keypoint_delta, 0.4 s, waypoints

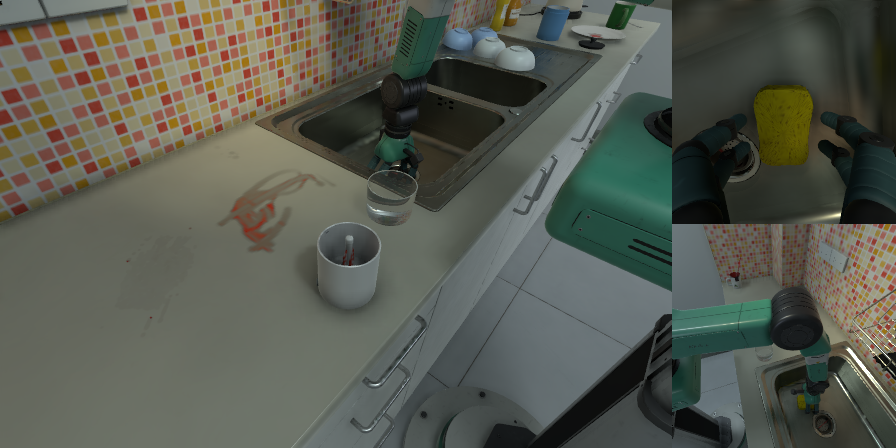R 145 548 763, -1 100 2, -84 0 -54, 82, tips 18 -49 147, 18 49 147, -18 49 147, -18 -50 147. Camera 1262, 1 67 74, 100 -2 0

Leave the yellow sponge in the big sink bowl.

R503378497497501497505501502t500500500i500500500m500500500r500500500
